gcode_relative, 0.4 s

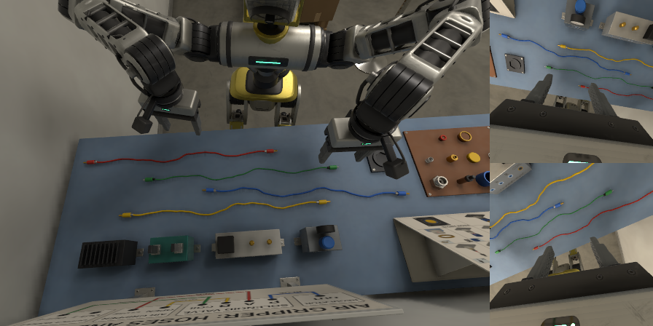R 370 -204 1178, 1 -1 -100, -9 -100 1, 70. L 434 168 1208, 1 1 -100, 12 -99 -1, 70. Base. Camera 654 -23 1670, -38 -4 -93, -8 100 -1

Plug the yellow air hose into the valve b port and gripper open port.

T1 G91 G1 X32.7 Y-44.1 Z-39.8 A-1.6 B-1.8 C-13.7 S27.7
T2 G91 G1 X2.6 Y10.8 Z-47.0 A1.4 B-1.6 C16.1 S27.6
